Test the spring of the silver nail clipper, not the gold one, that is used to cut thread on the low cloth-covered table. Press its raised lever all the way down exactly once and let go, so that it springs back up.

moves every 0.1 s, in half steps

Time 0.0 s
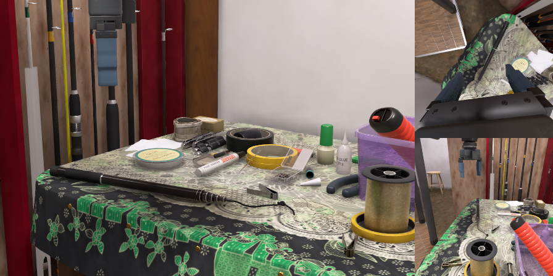C515 R458552528500600501485499599094e513497456

R498496498500500500492
R510498499500506500500
R528502500500516500484
R550508501500526500500
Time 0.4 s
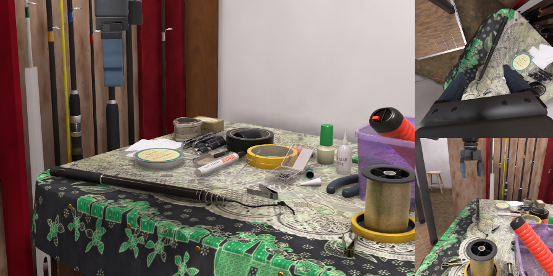C515 R462552528499600501492499600080e513498454

R568512502500532500486e514506467
R586516503500536500500e518504463
R598520503500538498492e518504461
R602526504500538498500e514504463
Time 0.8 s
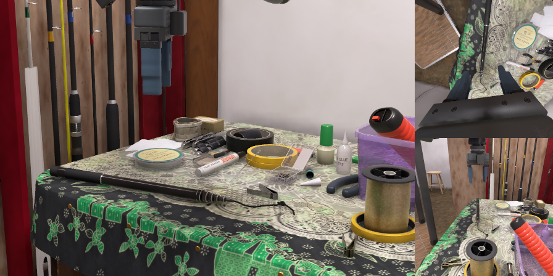C515 R480557529500600500518500598062e517499447

R604532502500538500492e512504467
R602538504502538500500e508504472
R600544504502538498495e505504480
R594554503500536498500e499504488
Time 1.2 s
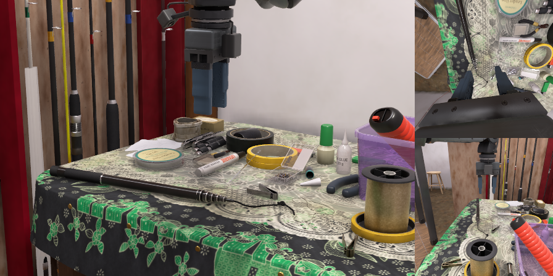C515 R502566530500600501544499590049e518500441

R586564503500536500500e494506496
R572570502500538500500e488508503
R556572503502538498500e483510509
R538568502502536498500
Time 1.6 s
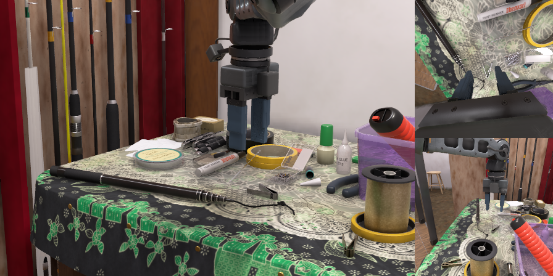C515 R516582530500600501566500575049e516501442

R524560501502536498500
R510548501500532498500
R502534500500526498500
R500518500500516500500
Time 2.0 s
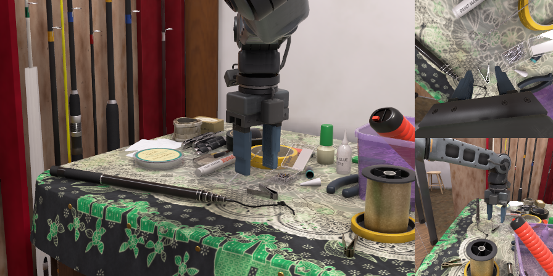C515 R518591530500600500581499559049e512503445

hold
hold
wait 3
R496494500
hold
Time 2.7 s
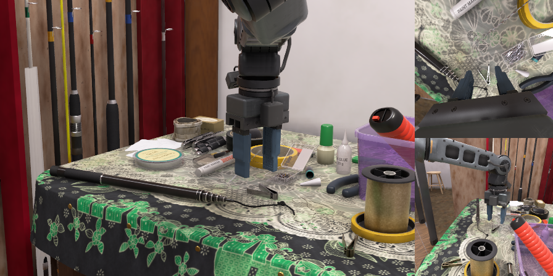C515 R518592530500600500581500558049e511504445

R498494500
hold
hold
R500506498
R500516498
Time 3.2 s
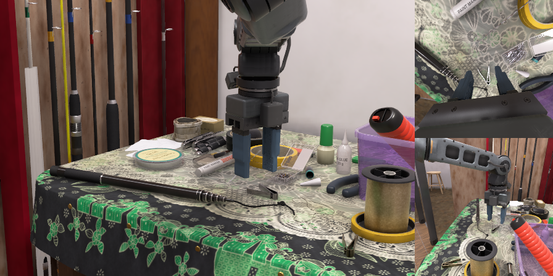C515 R518593530500600500581500558049e511504445

R498526498
R500528500
R500524500e497496512
R500516500
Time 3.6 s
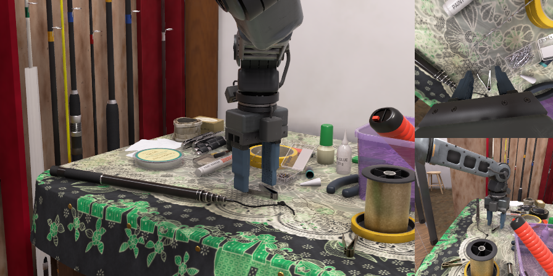C515 R518599531500600500581500558049e509504448

hold
hold
hold
R498498500500500498460
R498498500500500498460
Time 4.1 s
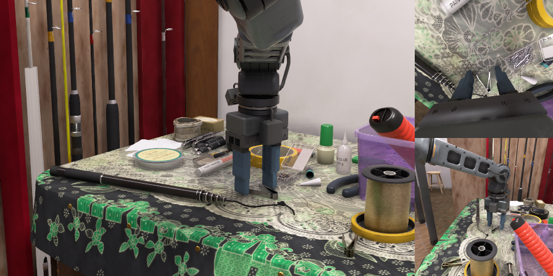C515 R518599530500600500581499558049e509504448

R498496498500500500460
hold
hold
R500496500502500500460
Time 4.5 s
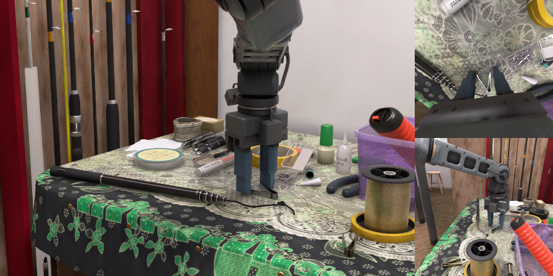C515 R518599530500600500581500558036e509504448

R500496500502500500464
hold
hold
hold
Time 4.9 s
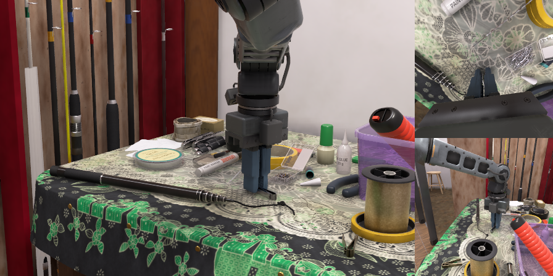C515 R518599531500600501581499558009e509504448

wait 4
R500498498500500500537
hold
hold
hold
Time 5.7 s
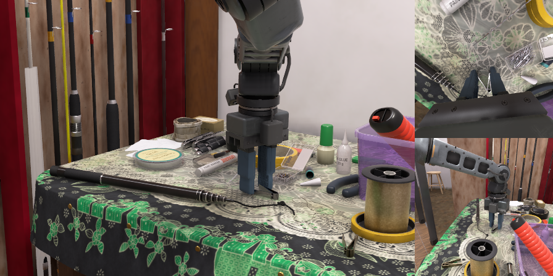C515 R518599530500600501581499558033e509504448

R498496500
hold
hold
hold
R498488498
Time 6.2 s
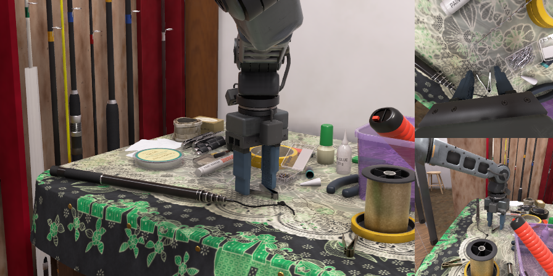C515 R518599530500600501581499558046e509504448

R498472498
R500454498500500500540
R500436500500500500540
R500424498500500500540e523492479
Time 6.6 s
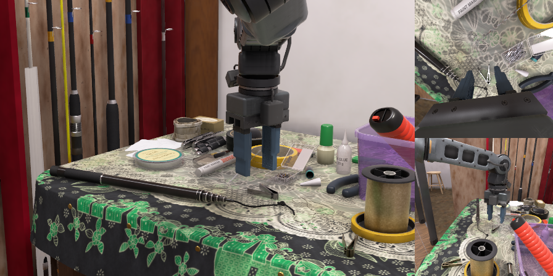C515 R518589530500600501581499558046e511504444

R498414498500500500540e525488481
R498412498498500500540e523488485
R496416498498500500535e521490489
R500428498
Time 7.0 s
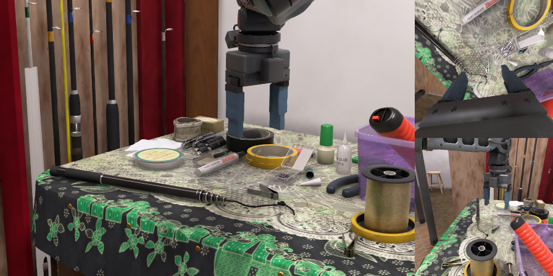C515 R518572530500600501581499558081e516502441

R500446500
R498468500500500500500
hold
hold
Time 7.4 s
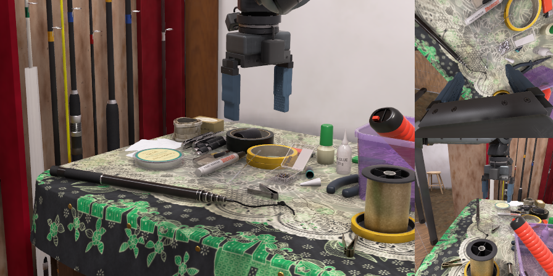C515 R518567530500600501581499558094e517501440

hold
hold
hold
hold
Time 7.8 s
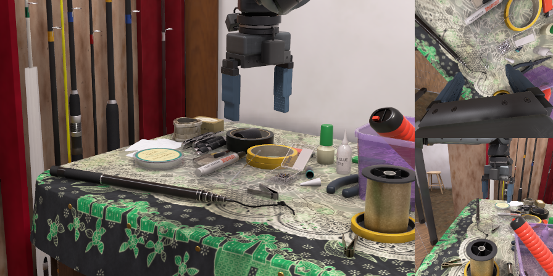C515 R518567530500600501581499558094e517501440

hold
hold
hold
hold
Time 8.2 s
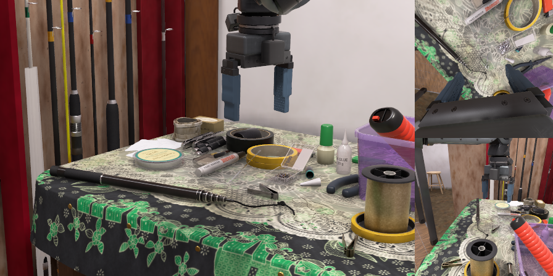C515 R518567530500600501581499558094e517501440

done
